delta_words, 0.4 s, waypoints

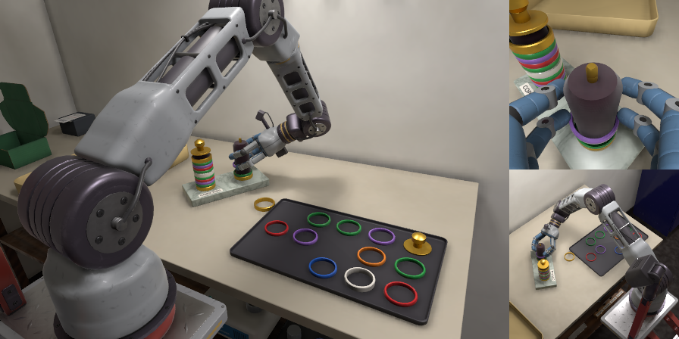R -73 433 983, -83 49 25, 30 1 96, 50, tips 18 -33 147, 18 33 146, -18 33 147, -18 -34 147. Base. Camera 524, -3 44 90, 100 7 0

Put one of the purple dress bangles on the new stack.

R down 20 tipright 1 open 1t500500500i500500500m500492498r500509499 B500500500
